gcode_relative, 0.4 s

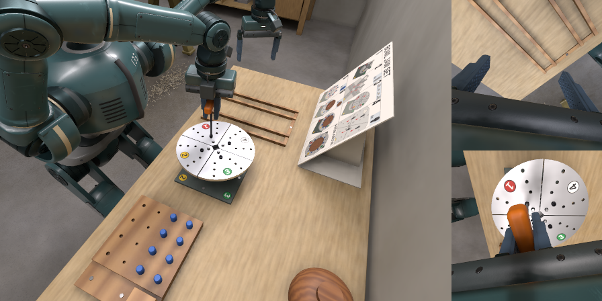R 370 28 192, 0 1 -100, 97 24 0, 17. L 381 349 203, 0 1 -100, -84 -54 -1, 106. Base. Camera 592 -429 617, -24 62 -75, 91 41 5

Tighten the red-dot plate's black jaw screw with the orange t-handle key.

T1 G91 G1 X-0.9 Y-0.4 Z7.7 A0.0 B-0.3 C14.6 S0.0
